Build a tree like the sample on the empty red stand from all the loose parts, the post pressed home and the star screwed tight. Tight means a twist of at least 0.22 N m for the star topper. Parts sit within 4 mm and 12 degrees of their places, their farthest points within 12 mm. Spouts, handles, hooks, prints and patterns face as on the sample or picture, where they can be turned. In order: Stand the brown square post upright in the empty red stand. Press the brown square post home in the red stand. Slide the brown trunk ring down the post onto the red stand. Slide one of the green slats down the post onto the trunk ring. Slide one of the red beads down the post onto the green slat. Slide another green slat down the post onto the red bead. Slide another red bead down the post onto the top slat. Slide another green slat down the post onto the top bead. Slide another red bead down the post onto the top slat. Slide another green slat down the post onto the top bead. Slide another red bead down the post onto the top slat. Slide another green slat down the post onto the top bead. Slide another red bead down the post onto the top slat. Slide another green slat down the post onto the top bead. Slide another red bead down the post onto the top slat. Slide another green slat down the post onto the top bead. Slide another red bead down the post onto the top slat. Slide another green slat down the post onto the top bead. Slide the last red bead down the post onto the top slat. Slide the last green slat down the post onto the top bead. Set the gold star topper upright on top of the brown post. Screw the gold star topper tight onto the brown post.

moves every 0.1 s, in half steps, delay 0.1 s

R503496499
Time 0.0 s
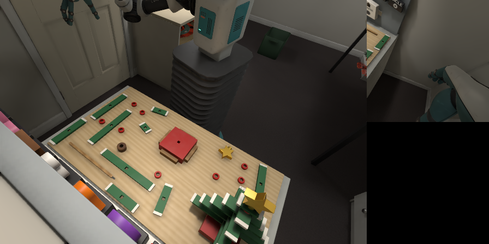C550 R402590455500600500428500431096t515488623i521606624m504606625r487607622l472604602e439601523

R503490499
R504476499e502482501
R504458499499500502500e506470496
R504442499e505462487
R505442498e502466475
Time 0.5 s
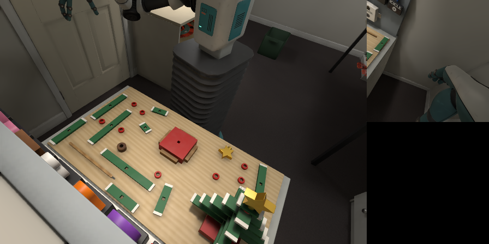C550 R402583456500600499428499431096t515488623i521606624m504606625r487607622l472604602e440596521

R503446497e504464478
R501452498e507462488
R501456498e506462494
R501458498e506464494
R503460497e506464494
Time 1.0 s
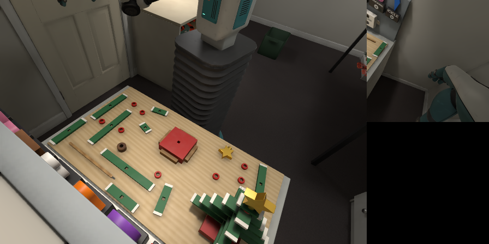C550 R402571456500600499428500430096t515488623i521606624m504606625r487607622l472604602e441587515

R503468499e509464503
R503482497e509476510
R503494499e509488512
R503498499501500498500
hold
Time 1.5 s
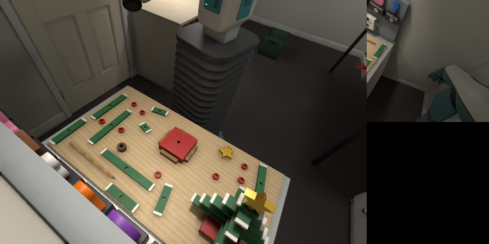C550 R402568455500600500428500431096t515488623i521606624m504606625r487607622l472604602e442583515

R501494498500500500500
hold
hold
Ri498500500m500487500r500495501
Ri496500500m500461491r500472499l501485506
Ri495500500m501444468r501440477l505454502
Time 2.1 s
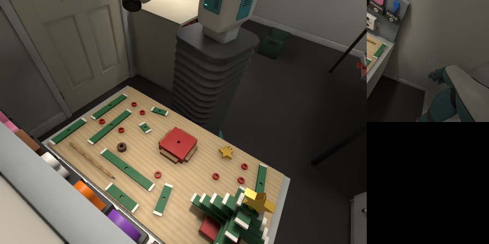C550 R402568455501600500428500431096t515488623i520606624m504597625r487603622l472604603e442583515

Rm502456454r502443452l507438477
Ri498500500m502479461r506469449l506455454
Rm501495481r502493473l504484459
Rr500500492
Rm500500498r500501496l501500495
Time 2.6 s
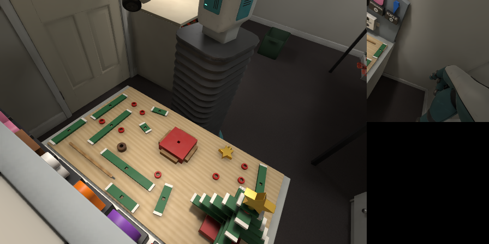C550 R402568455501600500428500431072t515488623i515605624m506544575r491539570l478538563e442583515

Rm500500499l501500498 B500500501
B499498505
B498496512
B496493521
B495490528
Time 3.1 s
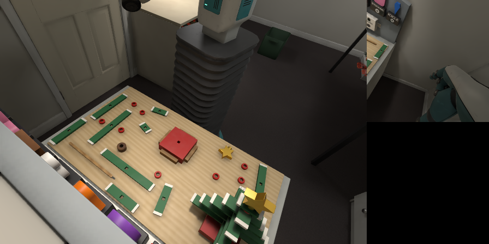C550 R402568453501600500430500429072t515488623i515606624m506544574r491540566l479539560e440583513

B494487535
B493485541
B492483547
B491482553
B490480560
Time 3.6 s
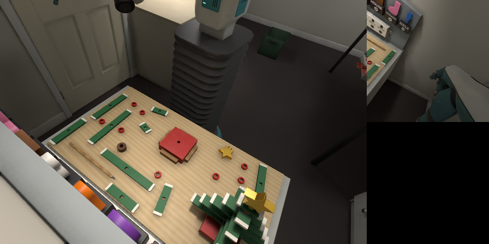C550 R403568439501600500442500419072t515488623i515606624m506544574r491540566l479539560e431583503

B489477564
R504496499 B489475569
B488474573
B488473577
B487472579
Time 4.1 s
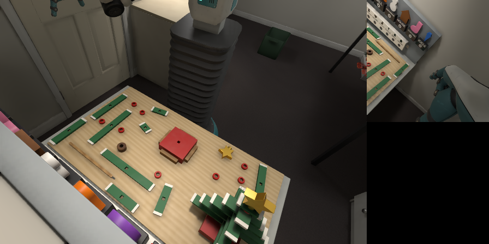C550 R410568416501600500464500407072t515488623i515606624m506544574r491540566l479539560e420583485

B487471581
B487471581
B487471583
B487471583
B487471582
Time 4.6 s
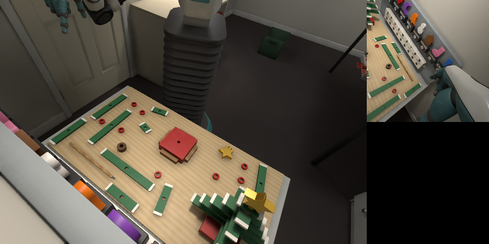C550 R426568392500600500495500400072t515488623i515606624m506544574r491540566l479539560e415583460

B487471581
B487472578
B488473576
B488474574
B489476569
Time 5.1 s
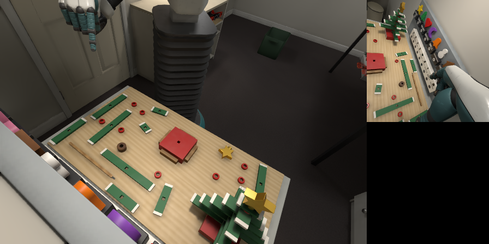C550 R448568374500600500525500403072t515488623i515606624m506544574r491540566l479539560e417583436

B489477564
B490479559
B491481554
B492483549
B493485542
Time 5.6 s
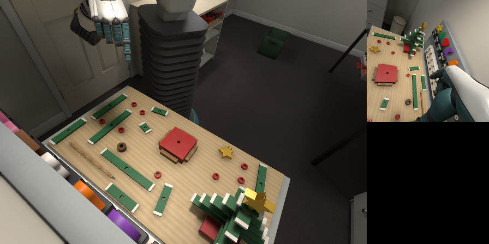C550 R467568366500600501547500412072t515488623i515606624m506544574r491540566l479539560e423583419

B494487535
B495490528
B496493521
B498496514
B499498506
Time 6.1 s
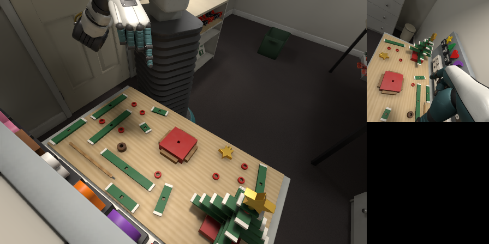C550 R477568363500600501556500417072t515488623i515606624m506544574r491540566l479539560e427583412

hold
hold
hold
R493514491499508502500t500509502i500491502
R482532479501516504500t500512502i500489502
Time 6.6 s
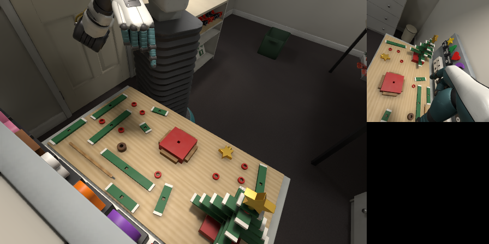C550 R478568363500600500556500417071t515488623i515605624m506544574r491540566l479539560e426584413

R472554465502526507500t500513501i500487500
R463570455501532509500t500509498i500489494
R458580451501536509500t500509492i500489488
R454582451500538511500t500511485i501489484
R452582455500538511500t501510484i501490488
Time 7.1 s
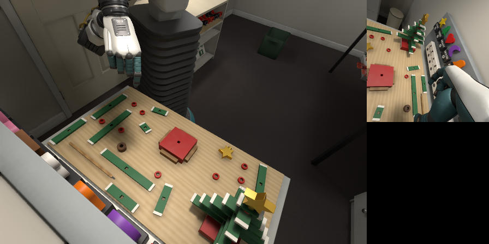C550 R469585352494600503534505406040t515508620i516582616m506544574r491540566l479539560e427592418

R452584455500538511500t501511489i501490494
R454584458500538511500t501511496i501491499
R454584458500538511500t501511499i501495500
R453584460498538512500t501508500i501495500
R454584462498538512500t499498499i500497499l500500499
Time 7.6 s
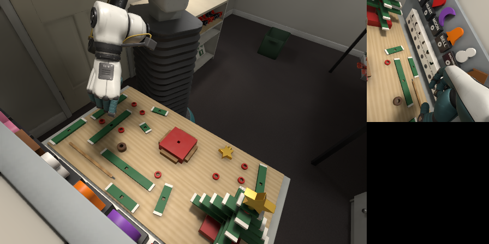C550 R456607340487599508500508400016t517525607i517569608m506544574r491540566l479539560e433600423

R453584464498538512500t500506497i502488495m500500497r500500497l500500498
R455584467498538512500t500500499i500499500m500500501r499500500l500501500
R454584469498538512500t501502501m500500501
R455584471498536512500r500500501l500500501
R456584476497536514500
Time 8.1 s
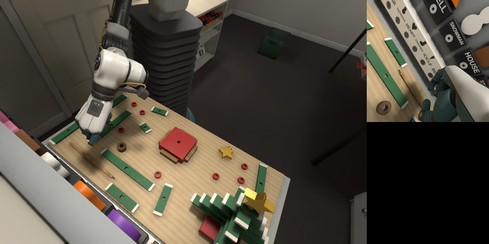C550 R444629331480597513467506406011t517528606i518565607m506543574r490540566l479539560e441603423

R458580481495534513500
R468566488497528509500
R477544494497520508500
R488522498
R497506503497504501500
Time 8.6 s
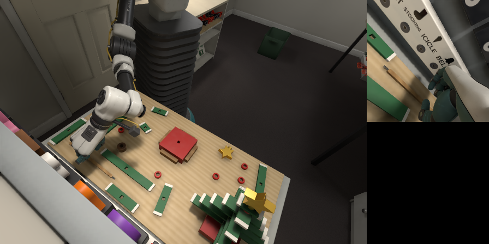C550 R435646327475595517445501416011t518528607i518566607m506543574r490540566l479539560e449601420

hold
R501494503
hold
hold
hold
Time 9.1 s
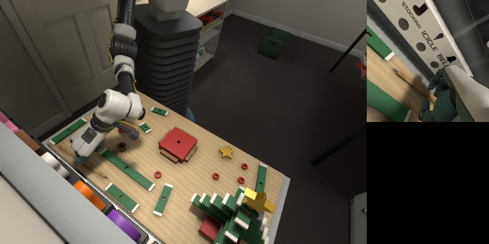C550 R435647327475596516445500417011t518528607i518566607m506543574r490540566l479539560e449601420

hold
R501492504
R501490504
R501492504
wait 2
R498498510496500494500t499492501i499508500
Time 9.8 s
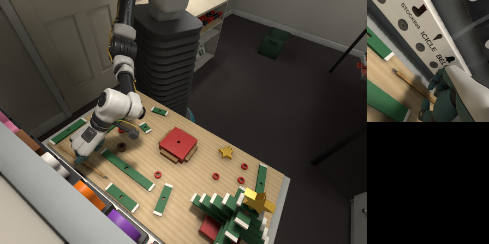C550 R435646327475596516445500417011t518528607i518566607m506543574r490540566l479539560e448601421

R498500518490498488500t497484506i497519509
R489502526484496479500t498481514i498521518
R484500528480496474500t500483515
R478496526479496469500t501489510i500507506
R475494523480494467500
